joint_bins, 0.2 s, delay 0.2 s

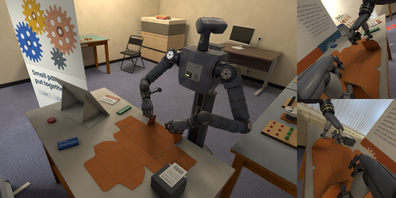R joints 23 36 -38 118 55 -56 -2, 459 -44 873, 6 31 -95, 60 75 28, 30, tips 19 16 107, 16 78 108, 6 44 74, -10 40 66, -22 39 60. L joints 8 34 -13 119 65 -66 -19, 455 136 874, 6 -31 -95, -63 72 -28, 30, tips 18 -16 107, 16 -77 108, 6 -44 74, -10 -40 66, -22 -39 59. Torso joints 687. Base. Camera 1130 635 1559, -60 -64 -49, -74 67 3

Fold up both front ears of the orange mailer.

121 122 127 121 125 141 127 83 128 128 128 128 128 128 128 128 128 128 128 128 128 128 128 121 121 127 122 128 139 125 83 128 128 128 128 128 128 128 128 128 128 128 128 128 128 128 128 128 128 128
